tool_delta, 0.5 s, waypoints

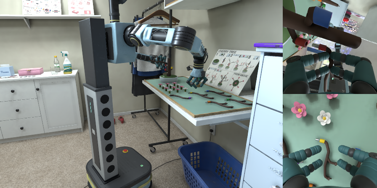R 342 299 1102, -1 99 13, 85 -6 52, 33, tips 19 -24 109, 19 25 109, -19 25 109, -19 -25 109. L 173 172 1456, 25 0 -97, 30 -95 8, 0, tips 19 8 107, 19 -9 107, -19 -9 107, -19 9 107. Base. Camera 1168, -1 29 96, 100 3 0

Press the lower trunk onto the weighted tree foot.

R484495504506487497501t500499499i500500500m500500500r500500500 L500500500500499499499t500491495i500517482m500516486r500483483 B500500500
